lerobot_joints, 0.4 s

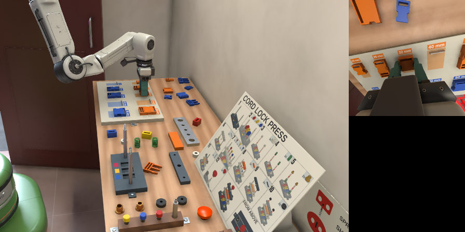R joints 83 27 -99 111 28 -105 40, 717 -94 36, -1 0 -100, -25 -97 0, 36. Torso joints 480. Base. Camera 134 -1402 681, 44 76 -47, 88 -47 6
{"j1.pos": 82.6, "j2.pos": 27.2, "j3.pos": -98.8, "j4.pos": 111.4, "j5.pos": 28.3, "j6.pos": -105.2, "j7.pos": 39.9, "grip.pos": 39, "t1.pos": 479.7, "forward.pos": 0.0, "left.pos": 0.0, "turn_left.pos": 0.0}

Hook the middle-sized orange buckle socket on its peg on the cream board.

{"j1.pos": 82.8, "j2.pos": 27.0, "j3.pos": -99.3, "j4.pos": 110.5, "j5.pos": 27.9, "j6.pos": -104.3, "j7.pos": 39.6, "grip.pos": 32, "t1.pos": 479.6, "forward.pos": 0.0, "left.pos": 0.1, "turn_left.pos": 0.0}
